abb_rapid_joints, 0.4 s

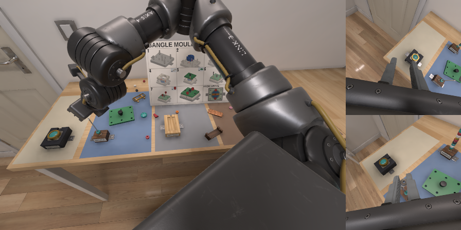R joints 115 11 -101 121 -64 -31 -10, 543 17 168, 66 37 -65, 49 -87 0, 14. L joints 144 39 -117 134 -69 -8 1, 522 261 257, 69 0 -73, 0 -100 1, 30. Torso joints 656. Base. Head -35 48. Camera 113 -45 489, 54 -39 -75, -58 -82 0
T_ROB_R: MoveAbsJ [115.0,11.1,-101.2,120.9,-64.1,-30.8,-9.9], vmax, fine, tool0;
T_ROB_R: g_MoveTo 14.2;
T_ROB_L: MoveAbsJ [143.5,39.4,-116.8,133.6,-69.5,-7.9,1.1], vmax, fine, tool0;
T_ROB_L: g_MoveTo 30.0;
Set_torso [655.7];
Set_base [0.0,0.0,0.0];
Set_head [-35.4,48.3];

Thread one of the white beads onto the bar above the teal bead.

T_ROB_R: MoveAbsJ [113.9,9.2,-101.8,121.8,-64.7,-32.5,-7.8], vmax, fine, tool0;
T_ROB_R: g_MoveTo 0.4;
T_ROB_L: MoveAbsJ [143.6,39.5,-116.8,133.8,-69.5,-7.9,1.1], vmax, fine, tool0;
